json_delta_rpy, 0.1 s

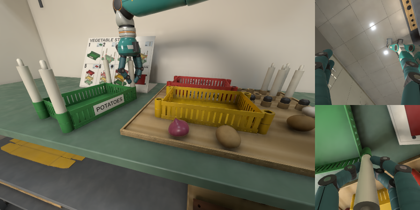R 604 -313 948, -2 -2 -100, 14 -99 2, 9, tips 0 -18 144, 12 13 146, -12 4 145. L 234 522 1117, 0 0 -100, 0 -100 0, 126, tips 0 75 145, 12 -74 147, -12 -74 147. Base. Head -42 24. Camera 176 -62 1050, 68 -61 -41, -67 -74 0

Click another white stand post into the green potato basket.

{"right": {"position": {"x": 0.1, "y": 0.0, "z": -2.0}, "grip": 0.00, "thumb": {"thumb_x": 0.0, "thumb_y": -10.1, "thumb_z": 4.1}, "index": {"index_x": 0.0, "index_y": 9.0, "index_z": 3.1}, "middle": {"middle_x": 0.0, "middle_y": 6.1, "middle_z": 3.1}}}
